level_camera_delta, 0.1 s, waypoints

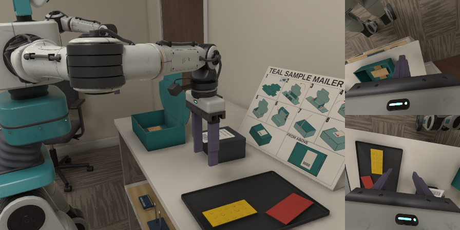R 70 352 686, 0 100 1, -36 -1 93, 73. L -266 302 1239, 4 100 -6, -18 6 98, 0. Base. Camera 462, -2 33 95, 100 5 0

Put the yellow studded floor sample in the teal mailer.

R512502474498502501500 L501500499500500500500 B500499500
